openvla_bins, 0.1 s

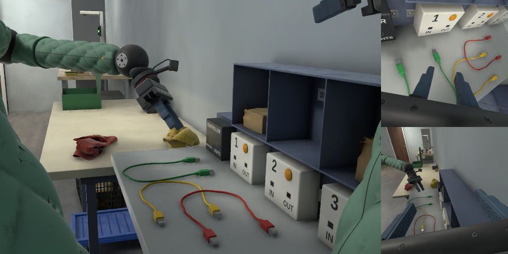R 219 -154 484, -13 -5 99, 97 -22 12, 110. L -40 -8 976, 55 80 -24, -31 -8 -95, 38. Camera 327, 1 -98 -22

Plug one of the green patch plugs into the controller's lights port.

128 128 128 128 128 128 255 128 133 139 142 101 135 89
